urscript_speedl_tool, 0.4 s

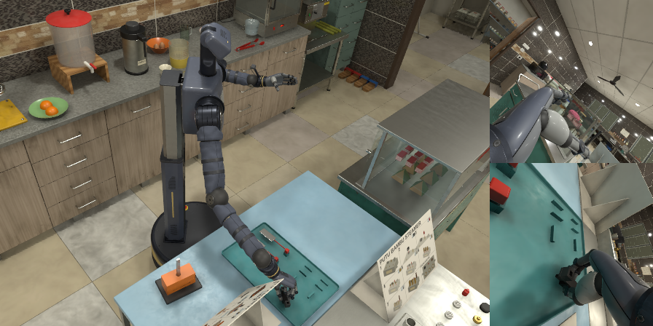R 298 1502 875, 7 90 -42, 99 0 15, 14, tips 15 31 124, 24 59 126, 7 61 125, -9 40 60, -20 38 55. L 327 1138 1929, 51 -8 -86, -80 33 -50, 96, tips 15 12 123, 21 -106 124, 4 -106 125, -13 -107 122, -28 -104 102. Base. Camera 2308, 6 67 74, 100 -9 0

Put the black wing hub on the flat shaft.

speedl(in_tool([-0.004, 0.000, -0.009, 0.00, 0.00, 0.00]), a=5) # right
rq_move(255) # right
set_thumb([0.000, 0.000, 0.000]) # right
set_index([0.000, 0.000, 0.000]) # right
set_middle([0.000, 0.000, 0.000]) # right
set_ring([0.000, 0.000, 0.000]) # right
set_little([0.000, 0.000, 0.000]) # right
speedl(in_tool([0.000, 0.000, 0.000, 0.00, 0.00, 0.00]), a=5) # left
rq_move(0) # left
set_thumb([0.000, 0.000, 0.000]) # left
set_index([0.000, 0.000, 0.000]) # left
set_middle([0.000, 0.000, 0.000]) # left
set_ring([0.000, 0.000, 0.000]) # left
set_little([0.000, 0.000, 0.000]) # left
set_base([0.000, 0.000, 0.000])
